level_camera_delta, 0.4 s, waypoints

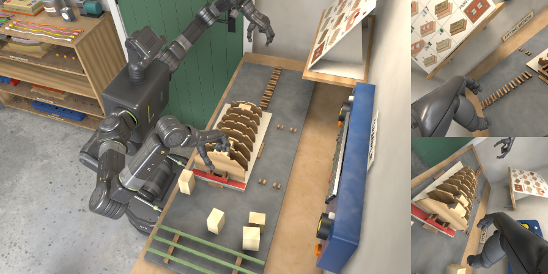R -21 844 628, 41 86 -30, 55 2 83, 67, tips 15 5 125, 24 88 126, 7 88 125, -10 40 66, -22 39 60. L 174 829 1244, 0 100 4, -93 -2 37, 62, tips 15 -8 124, 24 -85 126, 7 -85 126, -10 -40 66, -21 -39 59. Base. Camera 1071, -6 76 65, 100 8 0

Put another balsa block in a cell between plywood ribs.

R387502515528480549499i500500500m500500500r500500500l500500500 L500500500500500500501t500500500i500500500m500500500r500500499l500500500 B500500500
